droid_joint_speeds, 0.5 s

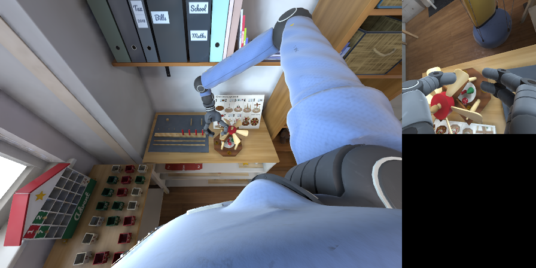R joints 99 38 -134 99 -73 25 95, 581 -353 228, -53 -8 -84, 54 74 -41, 48, tips 0 -36 158, 15 35 160, -15 35 160. Torso joints 926. Base. Head -23 53. Camera 126 -37 972, 55 -23 -80, -39 -92 0

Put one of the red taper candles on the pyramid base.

[0.03, -0.01, 0.02, 0.06, 0.12, 0.04, -0.56, 0.68, 0.000, 0.000, 0.000, 0.000, 0.000, 0.000, 0.000, 0.000, 0.000, 0.004, 0.000, 0.000, 0.000, 0.00, 0.00]
